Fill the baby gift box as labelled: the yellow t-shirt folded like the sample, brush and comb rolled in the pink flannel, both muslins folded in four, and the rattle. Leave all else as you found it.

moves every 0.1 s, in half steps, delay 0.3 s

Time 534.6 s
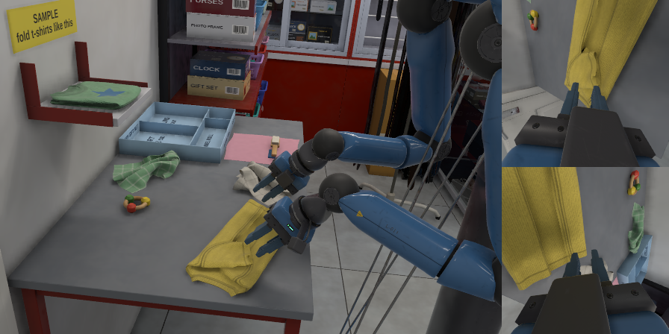C526 R512640508437575521428434522024e623604523 L508640449437574523571567479026e607605387

R445490507496472483503 L458488535502474483500
R444488506496472483500 L459490536501476482500
R446488505496474483500 L459492536501476482504
R449490505497474486500 L462492533501478484500
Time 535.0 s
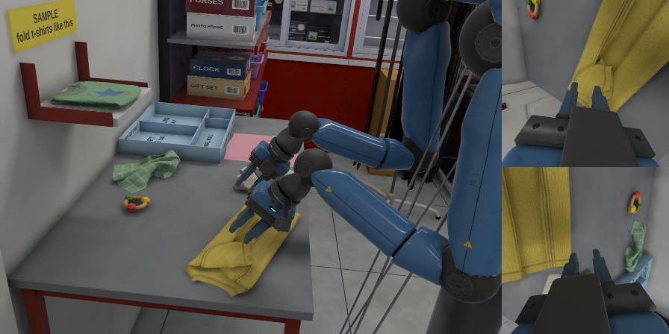C526 R499637509445583505417445507033e606609513 L498637457444582512582557494029e588610402

R454490506497476486500 L466490531502480486505
R458490508497478486500 L470490530501480487500
R462490506497480489504 L473492524499482489500
R470494503500486492500 L477494520501488490500
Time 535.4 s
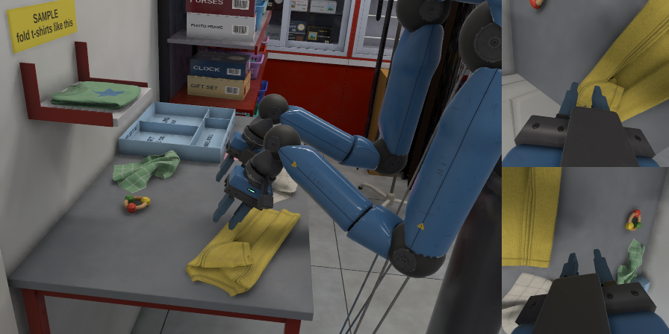C526 R488635511454589493412454492032e591610512 L490635464453588504588547508033e576609413

R479496502500490494500 L484494515501492493500
R489496501500494497500 L493496507500494497500
L499498501500498500500
hold
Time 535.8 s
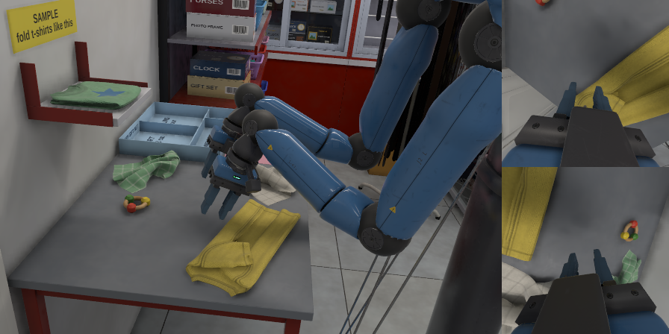C526 R479634512464592485410462479032e574607514 L483634470462592498590538521034e563605423

hold
hold
hold
B500498502
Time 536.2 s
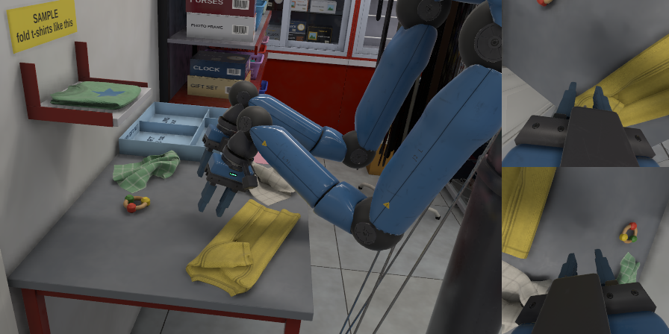C526 R478633512465593485410463477036e573607514 L483633471462593498590537522034e563605423

B498494509
B496488518
B493482527
B492477536
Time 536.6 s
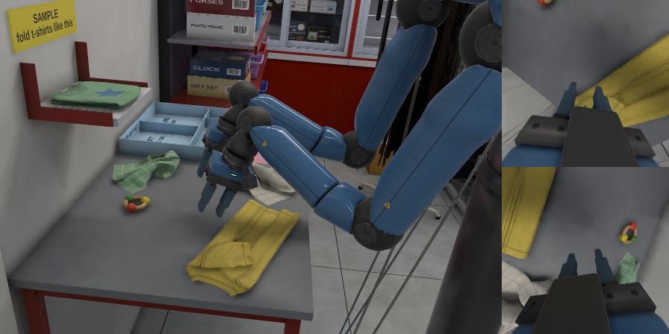C526 R478633512465593484410463477036e573607514 L483633471462593498590537523034e563605424

B490471545
B489466553
B488462559
B487458565
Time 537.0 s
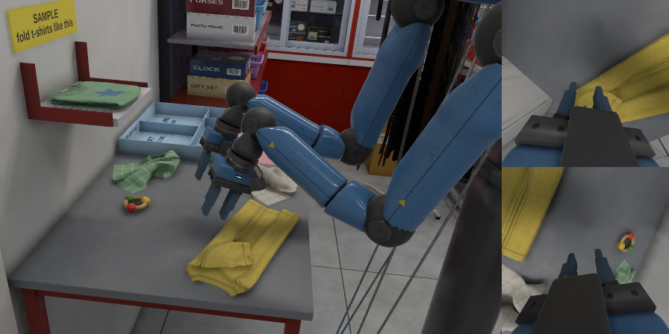C526 R477633507467593481413462468036e571607518 L486633467462593494587537531034e569605427

B486455570
B486453573
B486452575
B485451576
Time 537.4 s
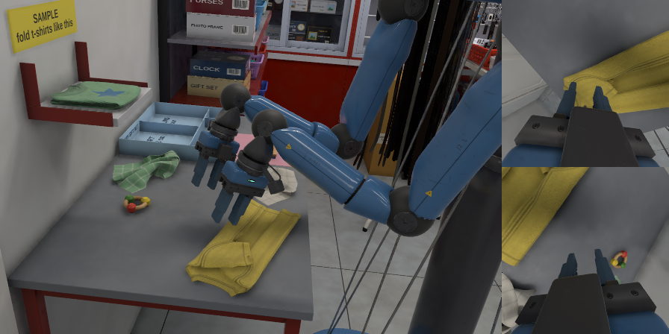C526 R476633499471593475420463452036e567607527 L493633461464593487580537547034e581605437

B485452575
R500500500 L500500500 B486452574
B486454571
B487457567
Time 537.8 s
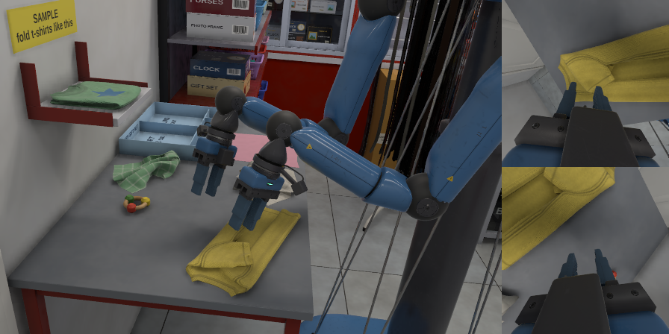C526 R478633487479593469436462433036e557607539 L504633454469592478565537566034e597605456

B488460562
B489464556
B489469549
B491475541
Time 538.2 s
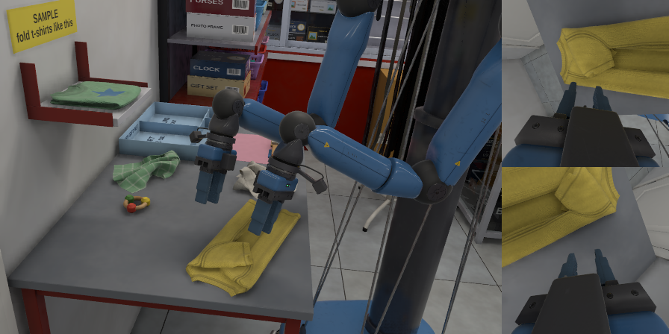C526 R481633479485592465449462423036e550607544 L512633452474592473551538577034e603605469

B493480532
B495485523
B497491514
hold
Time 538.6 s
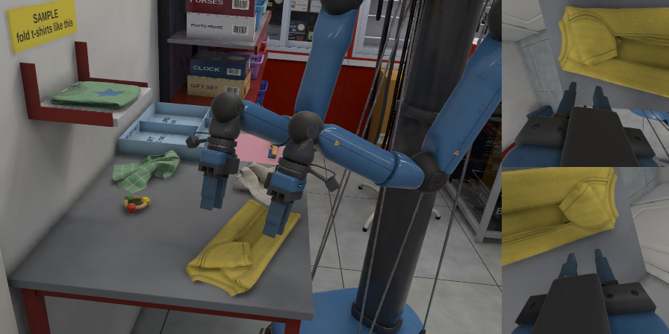C526 R484633473490592463461462416036e543607548 L519633451478592469540538584034e606605482

hold
hold
hold
hold
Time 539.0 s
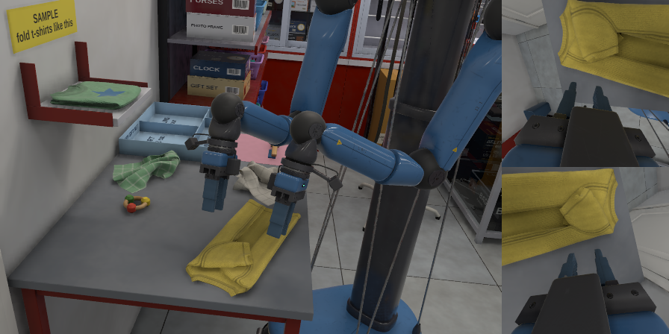C526 R485633472491592463464462415036e540607549 L521633451479592468537538585034e607605486

hold
hold
hold
hold
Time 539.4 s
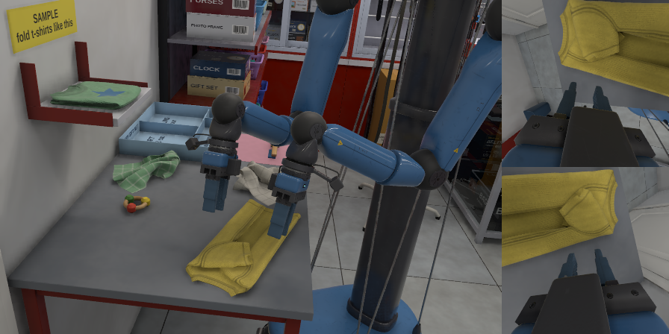C526 R485633472491592463464462415036e541607549 L521633451479592468537537585034e607605486

R500502500 L500502500
R500512500e500512500 L500512500e500512500
R500526500e500528500 L500524500e500528500
R501530501e500534500 L500530500e500534500
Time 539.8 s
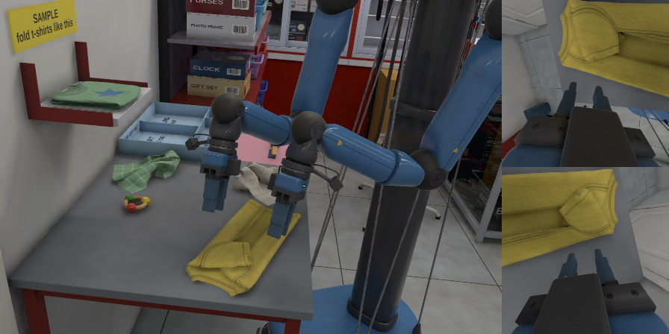C526 R485633472491592463464462415036e541607549 L521633451479593468537537585034e607605486

R500522500e500526500 L500524500e500526500
R500510500
hold
hold
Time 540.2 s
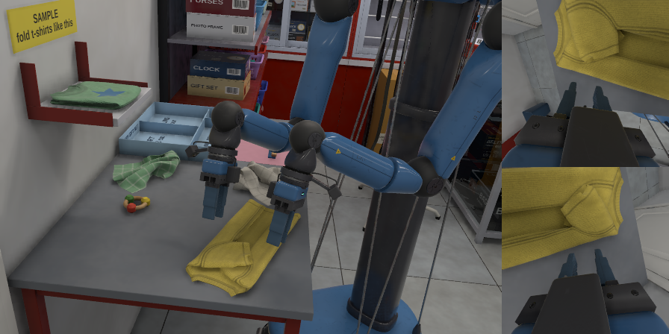C526 R485639472491593463464463415036e541612549 L521639451479593468537537585034e607610486

hold
hold
R498502490504500498500 L495502493504500498503
R495504482508500497500 L491504486508500497500
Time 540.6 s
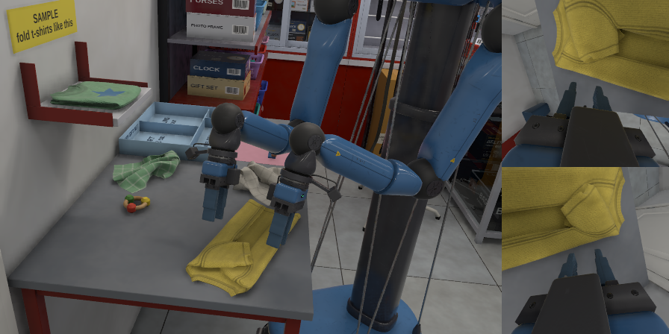C526 R485639472491592463464462415036e541613549 L521639451479592468537537585034e607611486

R493506475510500495500 L488506481510500495500
R493508472510500495500 L486508479510500495500
R490508469513500495500 L485510478513500495500
R491508468514500494503 L483508477514500494500
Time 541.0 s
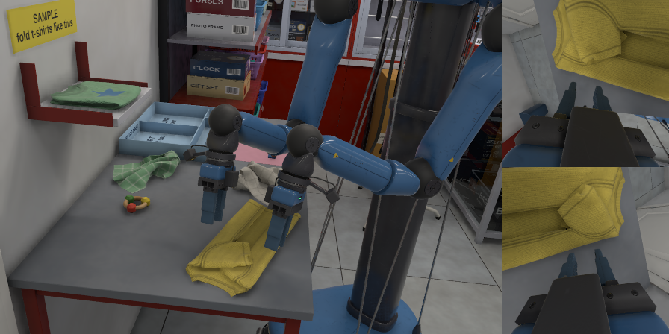C526 R484640468493594468463468413036e537612544 L519640448481594473538532587036e604610484

R491508465514500494500 L483508474514500494500
R490510464514500494500 L482508473515500495500
R490510461515502495500 L482508473515500495500
R490508461515502495500 L480508474514502494503
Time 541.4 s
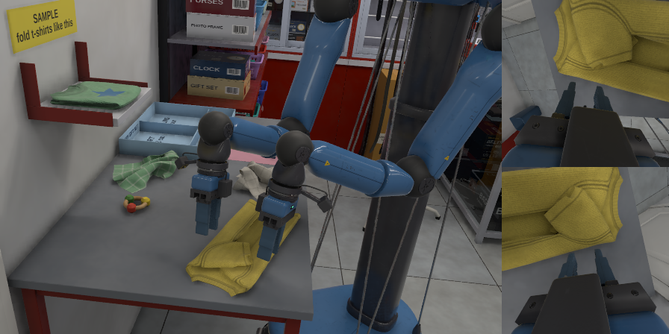C526 R482642462497597476462477411036e533609537 L516642444485597481539523589037e599607480

R490508464514500494500 L482508475514502494500
R491508465514500494500 L483508474515500495500
R491506468514500494500 L482508475515500495500
R491504468513500495500 L483506477513500495500
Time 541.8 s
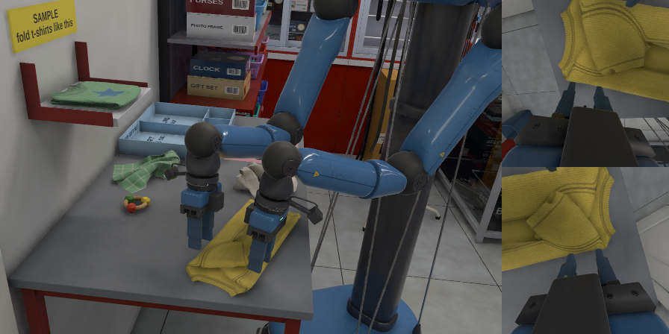C526 R479645452503599489460491409039e525600523 L511645437490599494540509591037e589601472

R493504472510500495500 L486506479510500495500
R493504475510500495500 L489506482510500495500
R493504480508500497500 L490502488508500497500
R497502486504500498500 L492500490506500497500
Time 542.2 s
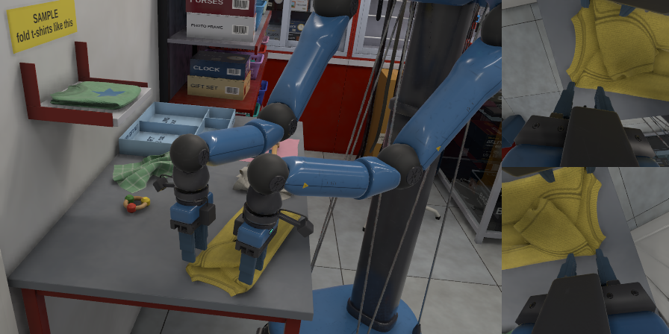C526 R478646446507600498460501408039e520592514 L508646432494600503540499591040e583595467

R498500493503500500500 L497500494
hold
hold
R501500501
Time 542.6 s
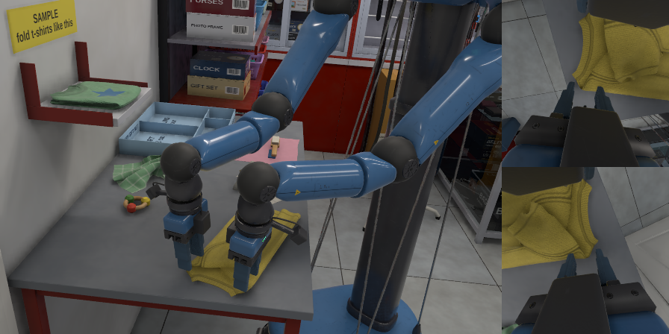C526 R477647442509600504460507409039e516584507 L506647429497600509540493591040e578590462

L500500500
R500504500 L500504500501500501500
R501508499501500499500 L499508499
R501510499 L499512499501500499500
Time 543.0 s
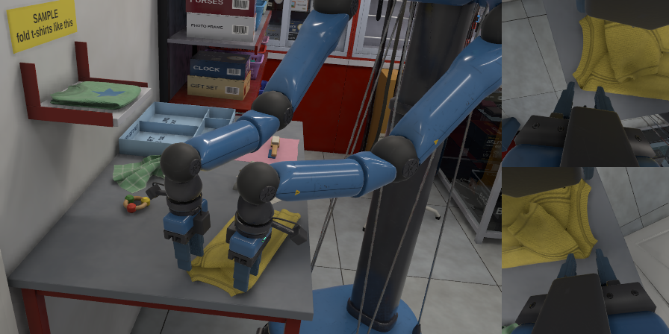C526 R477647442509600504460507409039e516583506 L506647429497600509540493591040e578589462

R500512500501500499500 L500514500501500499500
R500514500 L500514500503500500500
R501514499503500500500 L500514500
R501514499 L499514499501500499500
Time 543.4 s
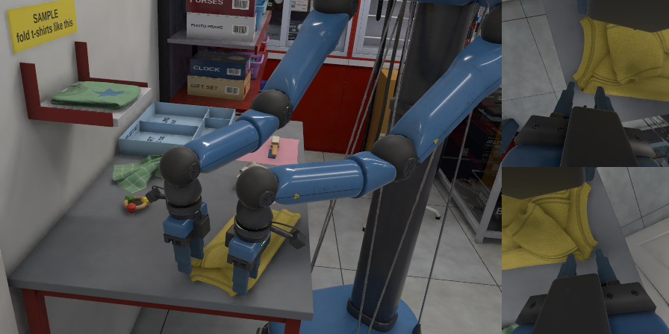C526 R477650442510599505460508409039e515581505 L505650429497599510540492591040e577588461

R500514500 L500514500
R499510499501500499500 L499510499
R499506499 L500508500
hold
